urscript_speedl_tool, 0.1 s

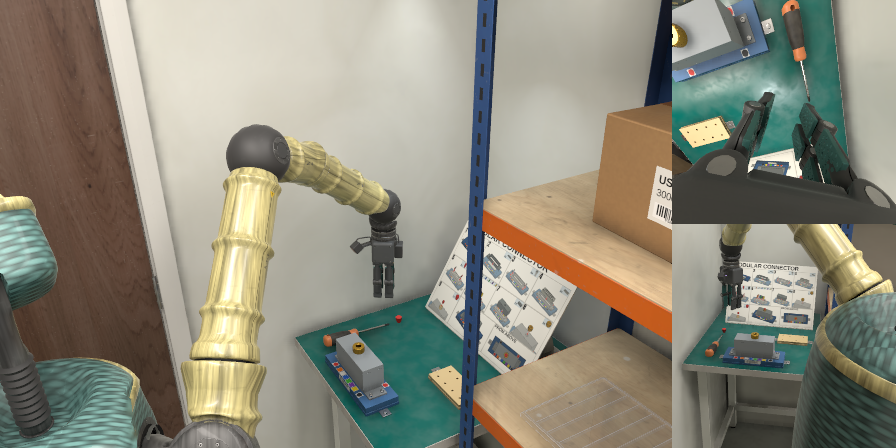R 80 835 1369, -1 100 -1, 14 1 99, 36. Camera 1009, -2 43 90, 100 6 0

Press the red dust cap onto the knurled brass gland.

speedl(in_tool([-0.080, 0.191, 0.011, 0.00, -0.02, -0.83]), a=5)
rq_move(174)
